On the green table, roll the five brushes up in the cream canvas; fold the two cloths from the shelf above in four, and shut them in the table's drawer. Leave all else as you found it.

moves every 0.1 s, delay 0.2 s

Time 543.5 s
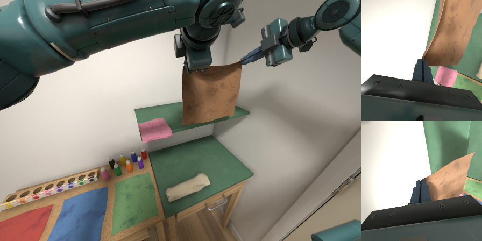C531 R556510372455549574519587454002e618528283 L504510352490548587518587454002e440504286 E488530

hold
hold
hold
hold
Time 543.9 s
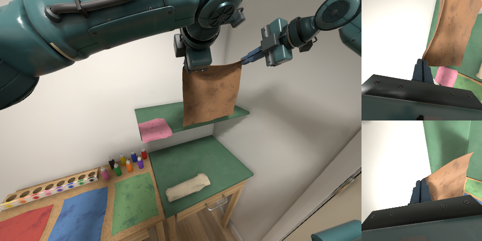C531 R556510372455549574519587454002e618528283 L504510352490548587518587454002e440504286 E488530

hold
hold
hold
hold
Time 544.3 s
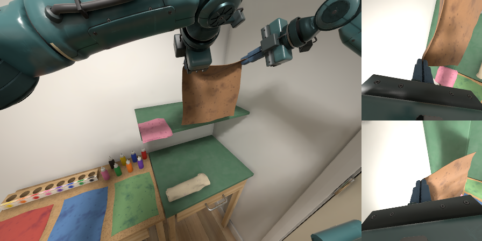C531 R556510372455549574519587454002e618528283 L504510352490548587518587454002e440504286 E488530

hold
hold
hold
hold
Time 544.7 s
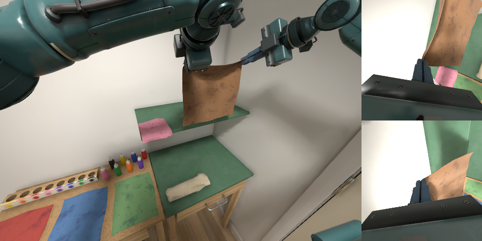C531 R556510372455549574519587454002e618528283 L504510352490548587518587454002e440504286 E488530

hold
hold
R501502499499500500500 L500502499
R501505498 L501505498
R502509497 L501509497499501499500
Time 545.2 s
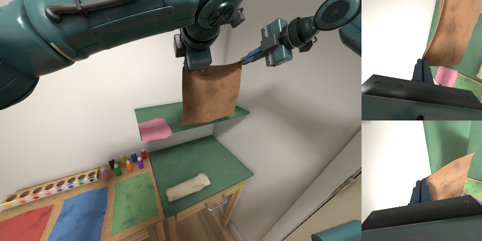C531 R556510372455549574519587454002e618528283 L504510352490548587518587454002e440504286 E488530

R502511497 L501512496
R502513497 L500514496
R502514497499501500500 L500515496
R502515498 L501516498
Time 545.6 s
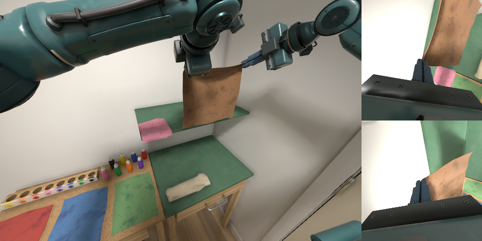C531 R557514371455550574519587454002e620530281 L504514350491549587519587453002e438506287 E488530

R501515500 L500515500
R499514503 L499514502
R497512506 L497512506
R495509511499500500500 L496509511499500499500
